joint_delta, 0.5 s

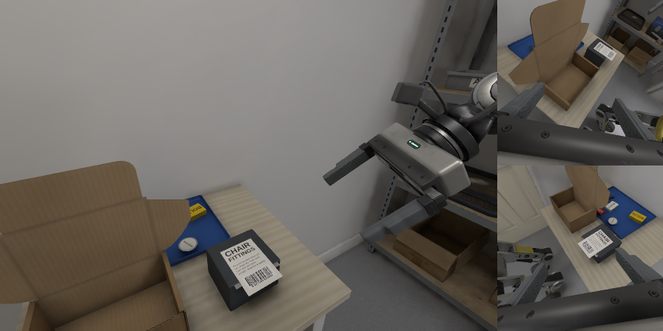R joints 72 110 -57 126 -39 67 -59, 309 -291 264, 31 68 -67, 94 -33 10, 110. L joints 22 62 14 134 -73 85 -4, 341 205 269, 36 -69 -63, -85 -51 8, 110. Torso joints 341. Base. Head -26 27. Camera 123 -40 464, 80 -39 -46, -44 -90 0

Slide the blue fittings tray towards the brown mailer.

R501504498502502499498500 L505501493500498497502500 B503500544
